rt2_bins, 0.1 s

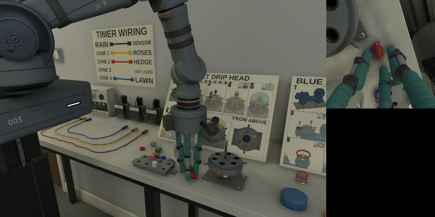R 360 314 20, 0 0 -100, 35 -94 0, 32. Base. Camera 614 -211 388, -52 81 -28, 85 53 -4

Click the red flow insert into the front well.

0 128 128 127 128 128 128 190 128 128 128
